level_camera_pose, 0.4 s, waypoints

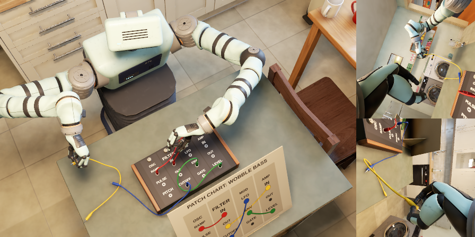R -357 1198 433, -43 79 -44, 71 0 -70, 0, tips 15 29 91, 16 46 92, 5 38 53. L -33 1178 477, -40 77 -50, 85 51 11, 12, tips 13 -22 105, 13 -57 105, 5 -36 63. Base. Camera 1414, -2 89 45, 100 2 0
R411800358457579456571500430000t500500500i500500500m500500500 L492795369460577450585551511012t500500500i500500500m500500500 B500500500

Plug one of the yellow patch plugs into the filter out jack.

Rt500506497i501494497 Lt500501499
